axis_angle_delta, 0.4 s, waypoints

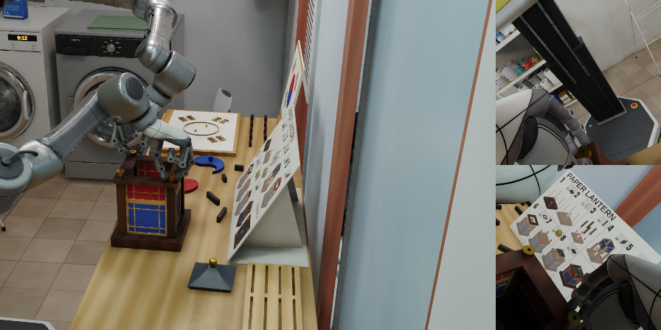R 582 -57 199, 0 -1 -100, 91 41 0, 14, tips 16 35 134, 26 66 135, 6 64 135, -11 47 60. L 464 63 200, 0 1 -100, 98 21 0, 13, tips 16 -36 133, 26 -67 135, 6 -64 135, -11 -46 60. Base. Camera 848 -1397 842, -6 91 -41, 100 9 4

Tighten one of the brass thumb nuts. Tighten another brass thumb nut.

right position: 0.1 -0.1 0.1; rotation: 0.00 0.01 1.00 46.7; gripper: 2.1; thumb: 0.0 -0.3 0.0; index: 0.0 0.5 0.0; middle: 0.0 0.6 0.0; ring: 0.0 -0.2 0.5
left position: -0.1 0.1 0.1; rotation: -0.01 -0.01 1.00 46.6; gripper: 2.1; thumb: -0.1 0.4 0.0; index: 0.0 -0.4 0.0; middle: 0.0 -0.6 0.0; ring: 0.0 0.2 0.4
base: 0.0 0.0 0.0
